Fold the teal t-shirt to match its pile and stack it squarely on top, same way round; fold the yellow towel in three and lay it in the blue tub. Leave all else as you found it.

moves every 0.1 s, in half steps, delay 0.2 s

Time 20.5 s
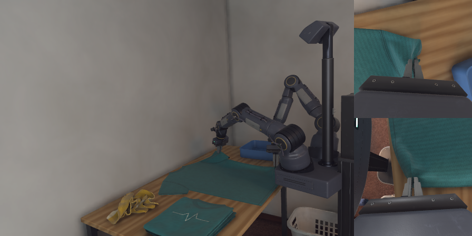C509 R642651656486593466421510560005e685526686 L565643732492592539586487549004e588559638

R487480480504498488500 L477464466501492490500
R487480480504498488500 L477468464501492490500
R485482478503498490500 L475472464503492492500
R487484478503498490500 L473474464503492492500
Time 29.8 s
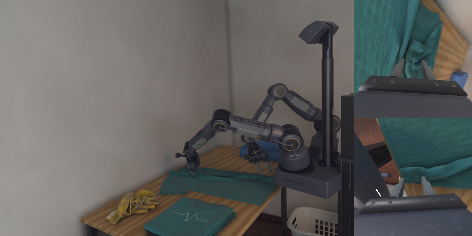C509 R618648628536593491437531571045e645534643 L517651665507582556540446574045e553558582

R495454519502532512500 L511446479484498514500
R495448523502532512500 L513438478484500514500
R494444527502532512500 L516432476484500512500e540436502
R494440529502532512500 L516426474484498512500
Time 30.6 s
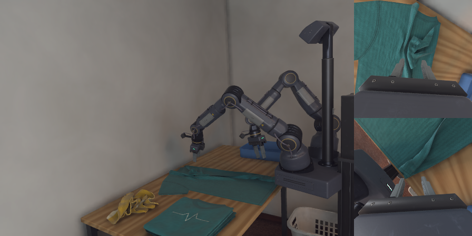C509 R615627639514598483468521592045e665518649 L522626655492592538545470584045e571530584

R497438534501526510500 L518426476486498510500
R500450528501520508500 L517440482489498508500
R499464520501516506500 L512456486491500505500
R499482510 L507476493
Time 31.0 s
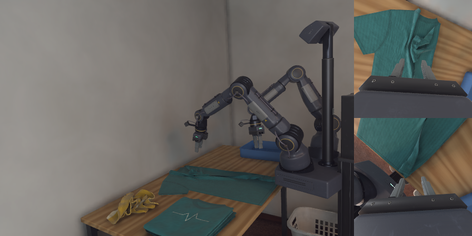C509 R614615645504598482484518597045e675512651 L525612651485595529546481587045e580521582

hold
R502498498
hold
hold
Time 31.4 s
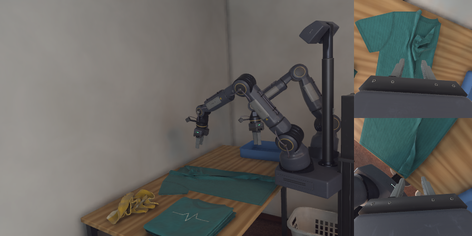C509 R613613647502598482487518597045e677512651 L525609650485595527546483587045e582520581

hold
B500503503
B500511514
B499522528
B498535544
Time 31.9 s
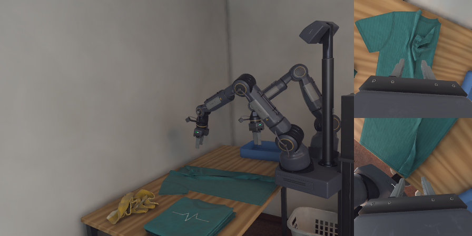C509 R613613646502598482486518597045e675511650 L525609649484595526546483587045e581520579

B496545556
B495552566
L503498496 B495557573
B494560577
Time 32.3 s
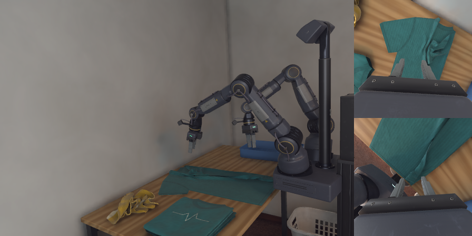C509 R595613626505598482473518595045e654511636 L507609617481595524534483593045e571519552

B494560577
B495556572
B496551566
B496543555
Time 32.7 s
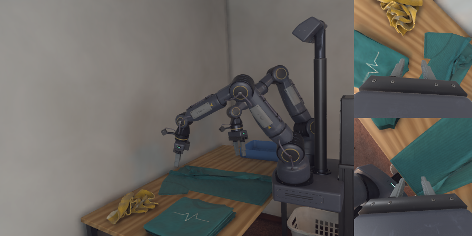C509 R572613589508598484454518587045e628511612 L489609562476595520513483598045e565519512

B497533543
B499522528
B500510513
hold
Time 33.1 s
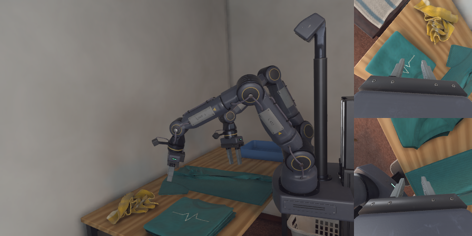C509 R562613561511598486441518579045e615511595 L483609522474595516499483598045e566519488

hold
hold
hold
hold
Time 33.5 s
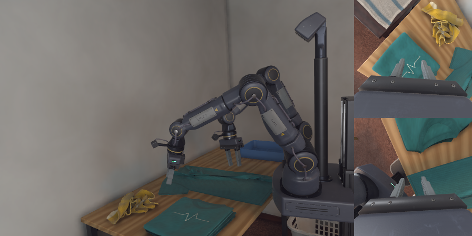C509 R561613560511598485441518578045e615511595 L483609520474595516498483599045e566519487

hold
hold
R497502518500504502460 L508502515500504500460
R492506539502510502460 L511508532498506502460
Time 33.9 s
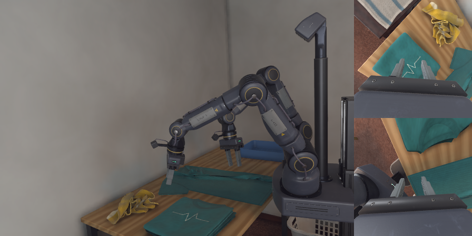C509 R561613560511598486441518578045e615511595 L483609520474595516498483599045e566519487

R484512564503518505460 L517514553498512502460
R478516580503522507500 L519518565498514502500
R477516588503524508460 L522522572498516502467
R477516590503524508472 L523522574497516504500
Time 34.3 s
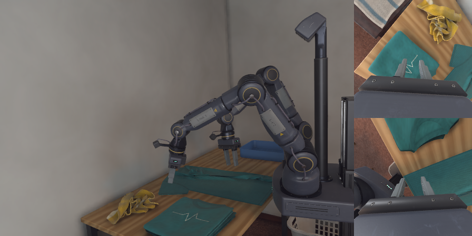C509 R558616571506599486449515585028e615511598 L486612529474595517505484599018e565520491

R477518590505524507500 L523522574497516504500
R477518588505524507500 L522520570498516502500
R477516588505524507500 L522522572498516502500
R477516590503526508500 L523522574497516504500
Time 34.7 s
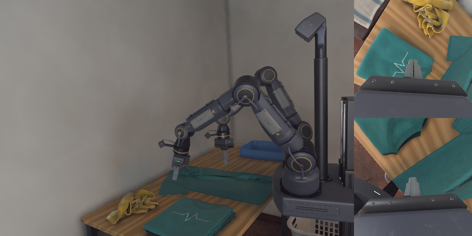C509 R553619589499599488463511592000e614512604 L490617544474595517516486598000e562521497

R477516588503524508500 L524520572497516504500
R477516590503524508500 L524520572498516502500
R475516589505524507500 L522520572498516502500
R477518590505524507500 L522522574498516502500
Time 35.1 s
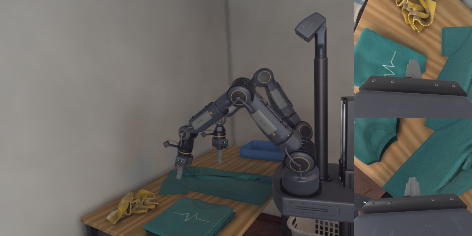C509 R547623607492599491480507598000e612514610 L494622559475595518528489595000e559523505

R477516586505524507500 L522522570498516502500
R477516586503524508500e477518517 L522522570498516502500
R477516588505524509500e475520519 L522522572499518504500
R477516590505524507500 L522522572499518504500
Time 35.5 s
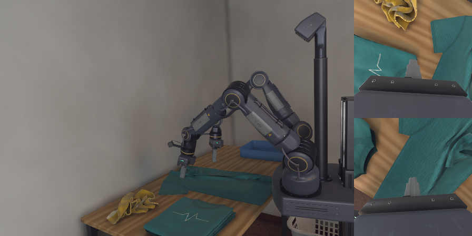C509 R542627625486599495497504600000e608517614 L498627574476595519538491592000e557526515

R477514590505526507500 L522522570498516502500
R477516586503524507500 L522520570498516502500
R477516588503524508500 L522522572497516504500
R477516588505524509500 L522522570497516504500
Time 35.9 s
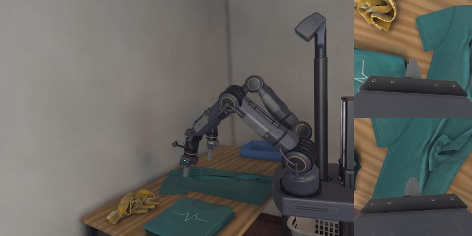C509 R537630644481598501514502599000e603522619 L502632589477595521550493587000e555531525

R477516590505524509500 L524522572498516502500
R477516588505524507500 L522520570498516502500
R479514586503524507500 L520522568498516502500
R477514586503524507500 L522522570497516504500
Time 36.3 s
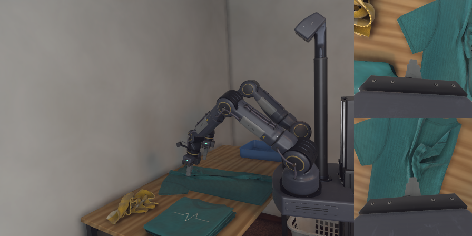C509 R532634663477597507531500595000e598529626 L506636604478595521559496580000e555537536

R477514586505524507500 L522522570497516504500
R477516588505524509500 L522520572498516502500
R479516588505524509500 L520520570500516502500
R479514586505524507500 L520520568500516502500
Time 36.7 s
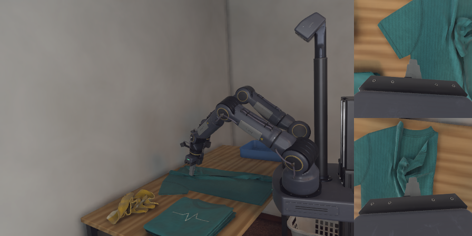C509 R527638681474596514547500588000e594538632 L511641619479595522568498573000e555544546

R482510570503520507500 L518518557500514502500
R487508549503514505500 L513512538500510502500
R494502525 L507506519
R499498506502502502500 L505500505
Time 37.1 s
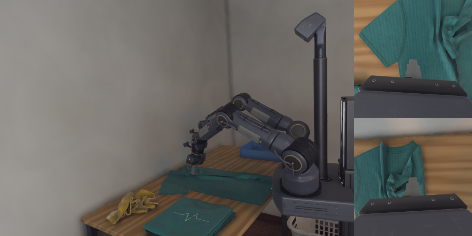C509 R523641697473594520559500581000e590547638 L514645631480595523575500566000e556552554

L502498498500500500500
hold
hold
hold
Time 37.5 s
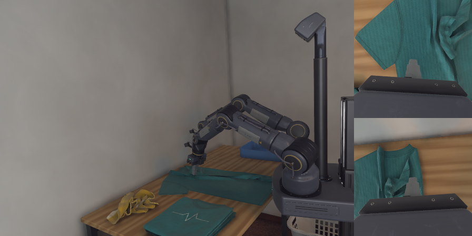C509 R523641697472594520560501580000e590548638 L514646632480595523575500566000e557553555

hold
R501496496 L501496496
R499496494 L499496494
L499498494
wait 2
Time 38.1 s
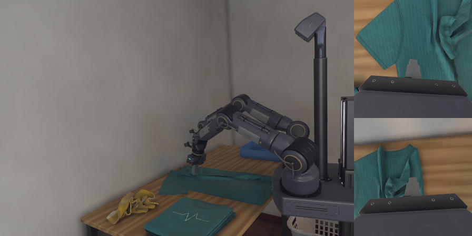C509 R522641697472594520560500580000e590548638 L514645631480595523575500566000e556553555

R498506500 L495506505502500502500
R495518503 L486514512505500505500e491524505
R493532509502500500500 L474526523509500509500
R490540513 L467532530513500510500
R488546512502500502500 L463536533514500512500
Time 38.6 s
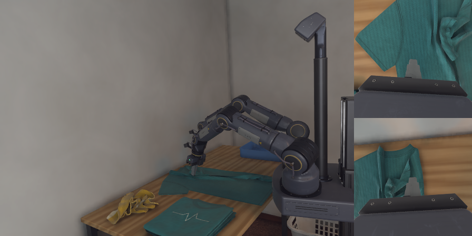C509 R521644698472594520560500580000e589551639 L511648634477594526575500566000e555556556

R488546512 L463534533514500512500
R490544515502502502500 L465534533512500512500
R490544513504500503500 L465534533512500512500
R493536509 L470528526511500510500
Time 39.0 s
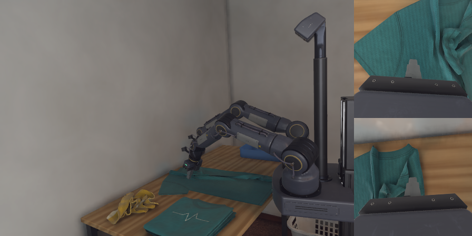C509 R519653700471593521560500580000e586560642 L504655640470589534575500566000e555567560

R493524505 L479518517509500507500
R497510504 L491506507
L498502502
L500498498
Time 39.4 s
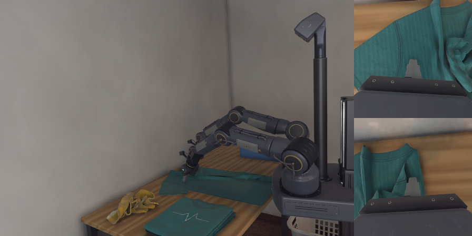C509 R517660703471593522560500580000e585567644 L499661646465585539575500566000e554575562

hold
hold
R500498498
R500500498 L500500498
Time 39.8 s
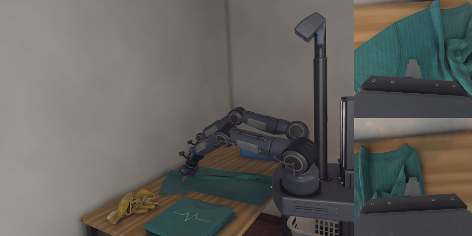C509 R517660703470593522560500580000e585566644 L498661646465585540575500566000e554575562

L500502498
R500500498 L500502498
R500500498 L500500500
R500502498
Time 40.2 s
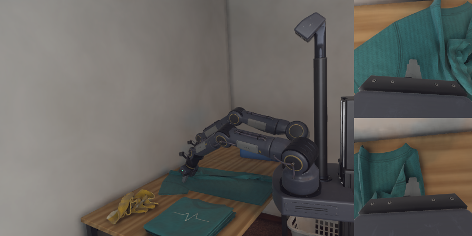C509 R517661703470593522560500580000e585567644 L498662646465585539575500566000e554576562

hold
hold
hold
hold
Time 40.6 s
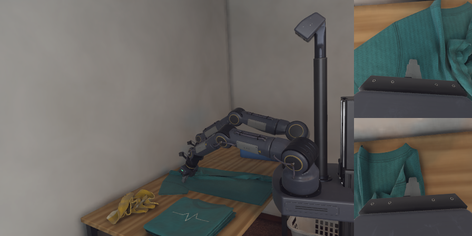C509 R517661703470593522560500580000e585568644 L498662646465585539575500566000e555576562

R506498503 L502500498
R509500507 L500502498
R510500512
R508500511 L500502498
R510502512
R510500512
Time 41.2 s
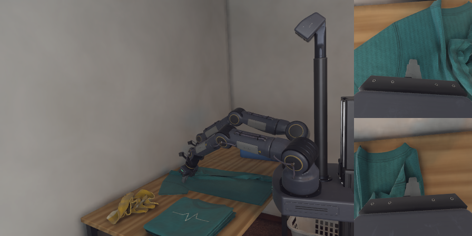C509 R518662705470593522560500580000e586568645 L498662646465585540575500566000e555577562

R510500512
R510500512
R511500510
R511500510
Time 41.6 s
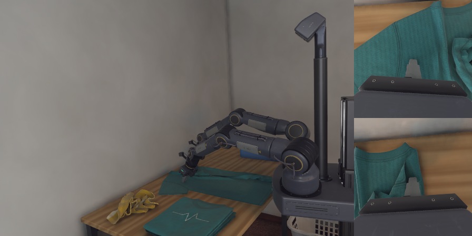C509 R520662708470593522560500580000e587569647 L498662646465585540575500566000e555577562

R511500510
R511500510
R512500512
R510500512
